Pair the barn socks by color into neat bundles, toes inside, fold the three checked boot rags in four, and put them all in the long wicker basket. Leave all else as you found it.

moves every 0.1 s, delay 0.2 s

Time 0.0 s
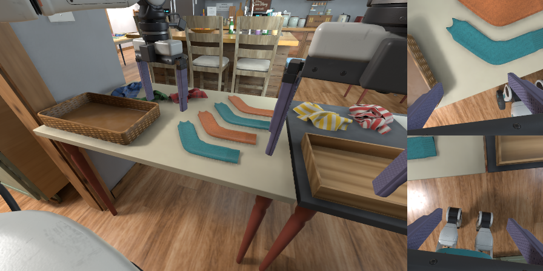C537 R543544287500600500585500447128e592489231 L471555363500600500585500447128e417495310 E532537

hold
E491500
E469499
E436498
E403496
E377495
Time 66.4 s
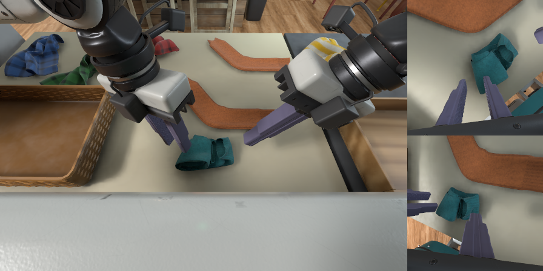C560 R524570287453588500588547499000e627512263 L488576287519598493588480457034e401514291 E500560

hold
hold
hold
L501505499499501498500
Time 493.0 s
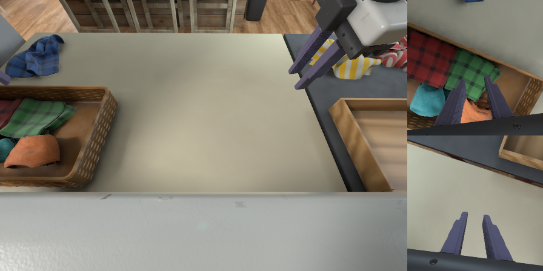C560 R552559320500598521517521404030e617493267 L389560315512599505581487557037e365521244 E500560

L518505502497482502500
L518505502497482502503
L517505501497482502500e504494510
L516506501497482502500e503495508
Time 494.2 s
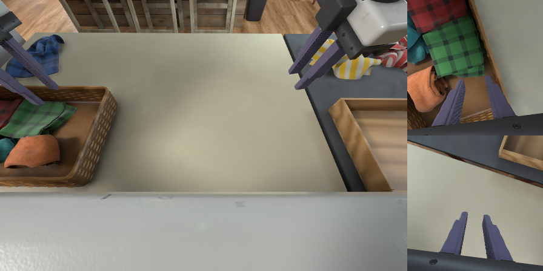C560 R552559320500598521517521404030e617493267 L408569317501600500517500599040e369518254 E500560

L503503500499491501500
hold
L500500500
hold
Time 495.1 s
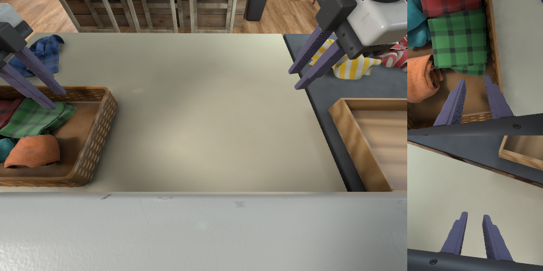C560 R552559320500598521517521404030e617493267 L409574316500600499507501600037e369519255 E500560

L495519499500512500500
L496518499500511500500
L498515499500507500500
L499511499
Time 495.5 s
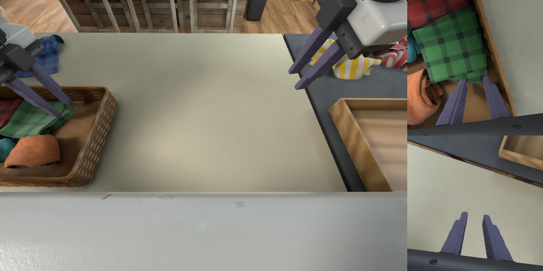C560 R552559320500598521517521404030e617493267 L407582316500600499525501597033e368522253 E500560

L500508500
L500506500
hold
L500502500
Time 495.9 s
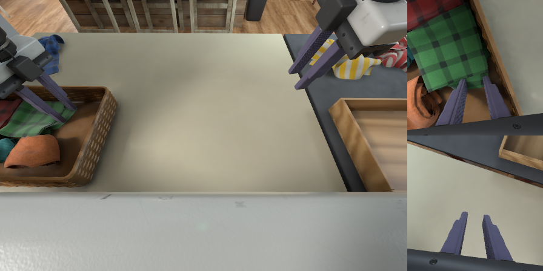C560 R552559320500598521517521404030e617493267 L406586316500600499527501596033e368523253 E500560

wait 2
L500502501500500500495
L500502501500500500490
L500502502501500500490
L500502503501500500490
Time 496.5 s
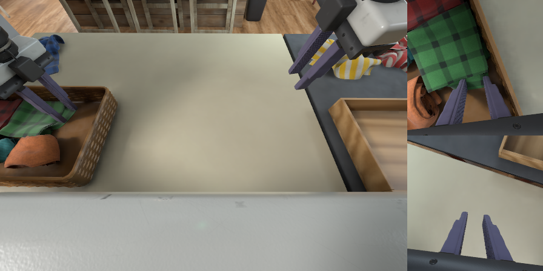C560 R552559320500598521517521404030e617493267 L406586316499600499527501596033e368523253 E500560

L501502503500500499495
L501502503500500499493
L501502503
L501502503500500500490
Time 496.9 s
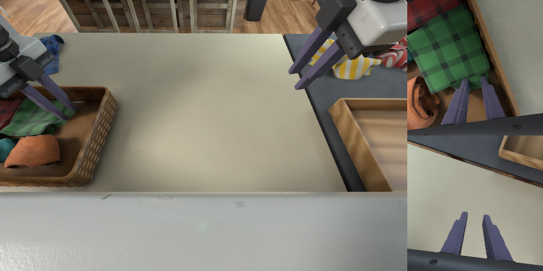C560 R552559320500598521517521404030e617493267 L407586317500600499527501596023e368523254 E500560

L501502503e501497502
L501502503500500500495e501497502
L501502504e501498502
L501502504501500500497
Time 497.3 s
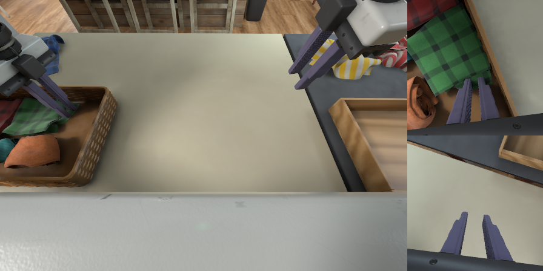C560 R552559321500598521517521404030e617493267 L407586318499600499527501596007e368522255 E500560

L501502503
L501502503500500499507
hold
hold
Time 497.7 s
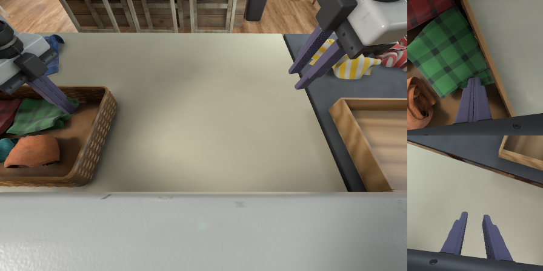C560 R552559321500598521517521404030e617493267 L407585319499600499527501596000e369522256 E500560

L499499500
L498495499500500500497
L497491500500500500503
L497488500
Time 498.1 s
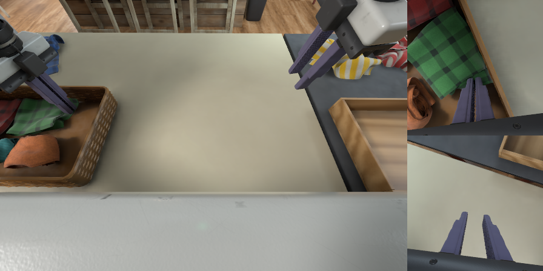C560 R552559320500598521517521404030e617493267 L407585319499600499527501596004e369521255 E500560

L496486500
L495485500
L494485500
L493486500
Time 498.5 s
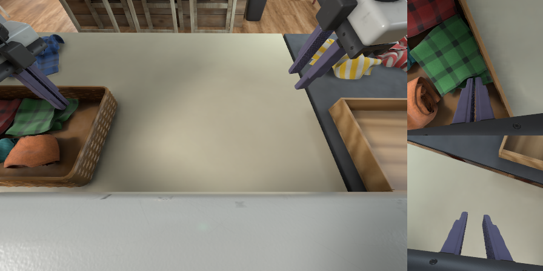C560 R552559320500598521517521404030e617493267 L405579319500600499527501596004e369520255 E500560

L494488499
L496491499
L497495500
hold
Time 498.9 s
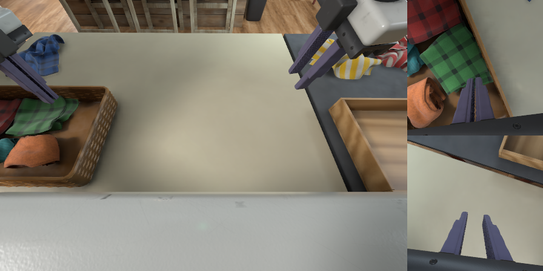C560 R552559320500598521517521404030e617493267 L403573319500600499527501596004e369519254 E500560

hold
hold
L503498501500508500505
L505496501500515500510
L507495501500518500500
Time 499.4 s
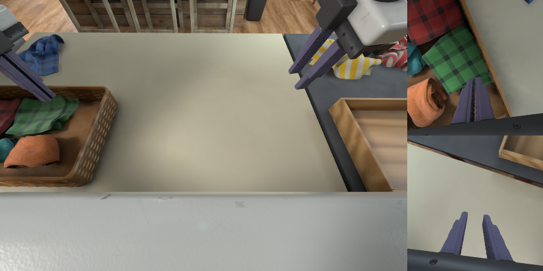C560 R552559320500598521517521404030e617493267 L402573319500600499529501596004e369519254 E500560

L508496501500519500514
L508499501501519499500
L507502501501518498503
L507503501501518498500
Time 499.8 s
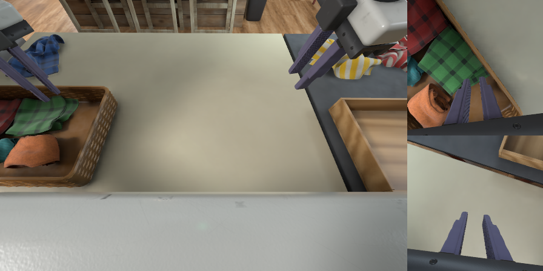C560 R552559320500598521517521404030e617493267 L406571320499600500554501584018e369519256 E500560

L508504501501519498504e501497501
L508505501500519498500
L508505501501519498504
L507506501501518498500
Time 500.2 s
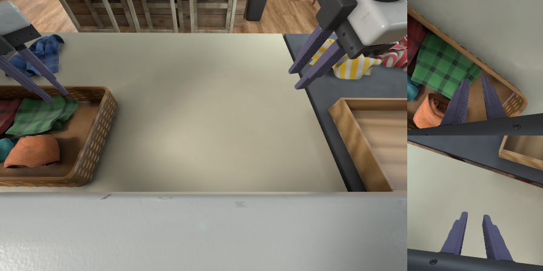C560 R552559320500598521517521404030e617493267 L409573320502600501576498565025e370519256 E500560

L507506501501518498504
L508507501501519498500
L507507500501519498503
L506507500501518498500
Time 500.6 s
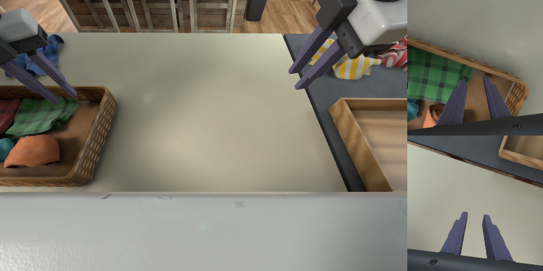C560 R552559320500598521517521404030e617493267 L412575321506600501591494541033e370520257 E500560

L505508501501518498504
L505508501501519498500
L504508500501518498500
L503510500500511499500
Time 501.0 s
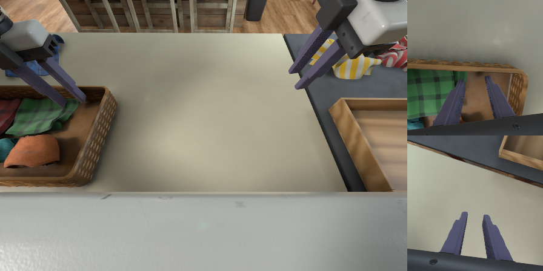C560 R552559320500598521517521404030e617493267 L415579321509600500599491514040e370521257 E500560

L501511500
L501512500
L500510500
L500506500
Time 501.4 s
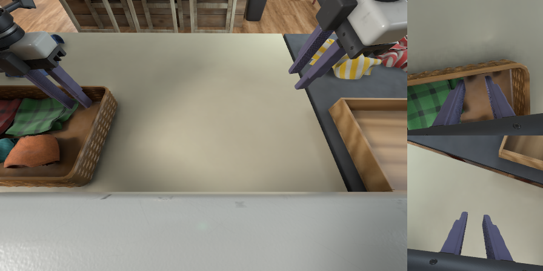C560 R552559320500598521517521404030e617493267 L416583321510599499600490500040e370523258 E500560

hold
L500501498
L500501496
L500501494
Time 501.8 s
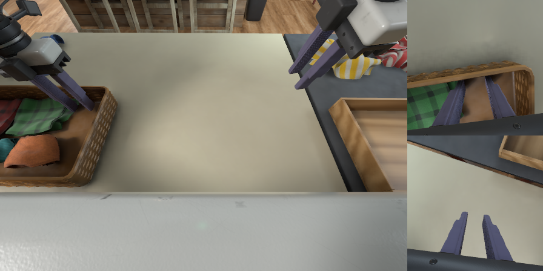C560 R552559320500598521517521404030e617493267 L416585321510600499600490500040e370523258 E500560

L500501492
L499501492
L499501492
L499501493
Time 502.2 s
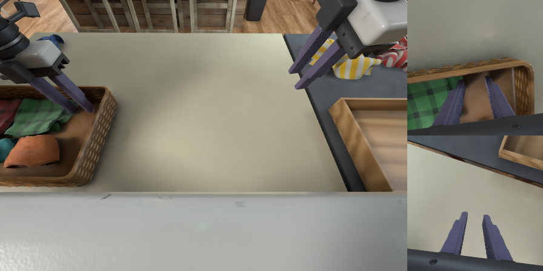C560 R552559320500598521517521404030e617493267 L416585318510600500600490500040e369524255 E500560

L499501494
L498501495
L496501497
L494501499
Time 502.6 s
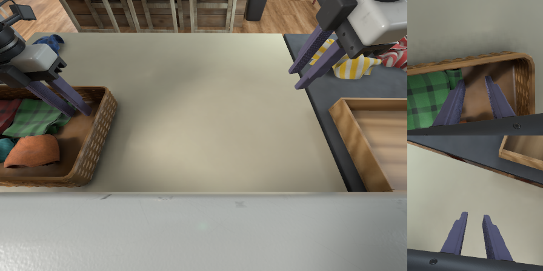C560 R552559320500598521517521404030e617493267 L415585316510600500600490500040e368524253 E500560

L493501499
L493501499
L493501499
L494501500
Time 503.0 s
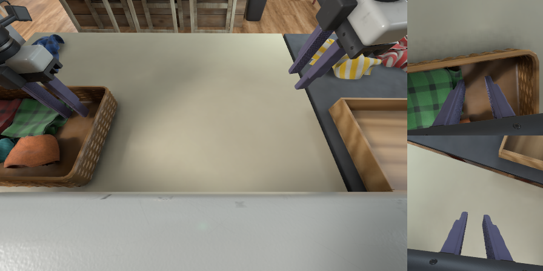C560 R552559320500598521517521404030e617493267 L413585315510600499600490500040e367524252 E500560

L495501500
hold
hold
hold
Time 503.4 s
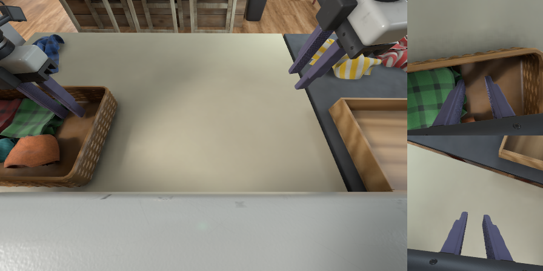C560 R552559320500598521517521404030e617493267 L411585315510600499600490500040e367524251 E500560

L498501500
L496501501
L496501501
L496501501
hold
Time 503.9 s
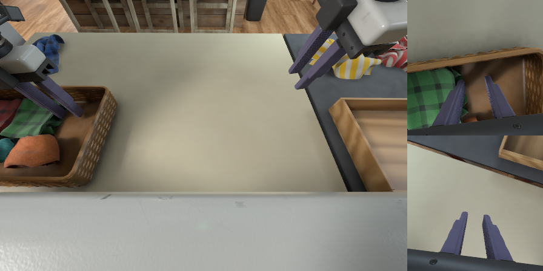C560 R552559320500598521517521404030e617493267 L410585315510600499600490500040e367524251 E500560

hold
L501501501
L503501502
L505501504e502497505
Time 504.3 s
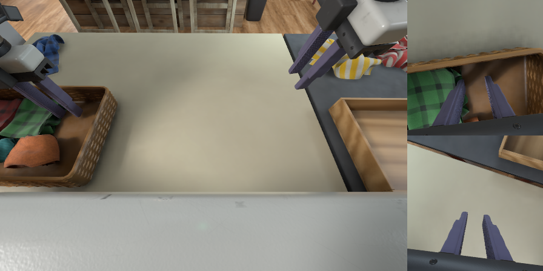C560 R552559320500598521517521404030e617493267 L410585316510600499600490500040e367524251 E500560

L507501505e502495505
L508501505
L507501504
L506501503
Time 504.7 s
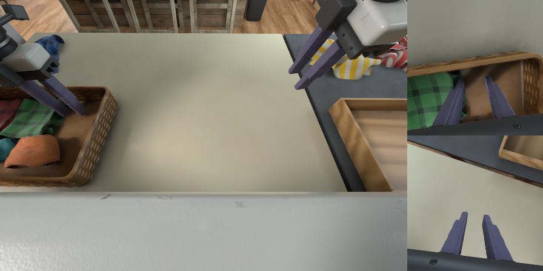C560 R552559320500598521517521404030e617493267 L412585317510600499600490500040e368523253 E500560

L505501503
hold
L501500500500500499503
L500494499
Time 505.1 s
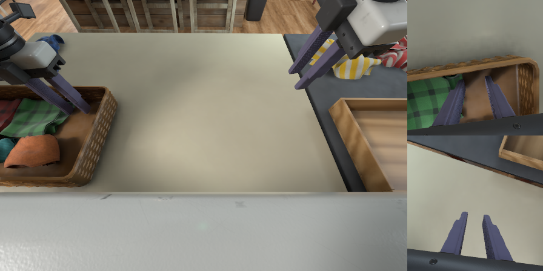C560 R552559320500598521517521404030e617493267 L414585319509600499600491500040e369523255 E500560

L499487498500500500507
L498481497
L499478497500500500510
L499479497
